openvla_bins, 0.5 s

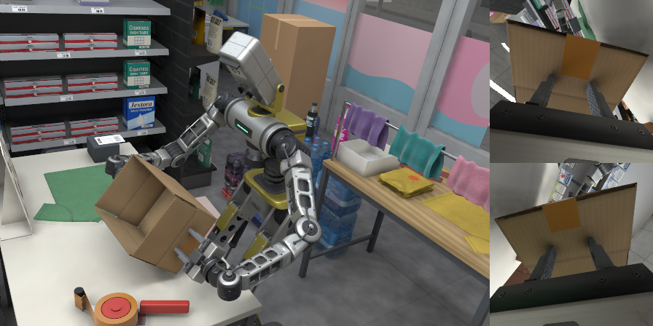R -345 100 1478, 61 42 -67, 61 -79 5, 56. L -170 228 1284, -62 -42 66, -60 80 -6, 56. Base. Camera 956, 12 -88 -46

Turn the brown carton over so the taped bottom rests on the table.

127 139 133 92 95 174 130 127 140 132 84 103 171 129 128 128 128
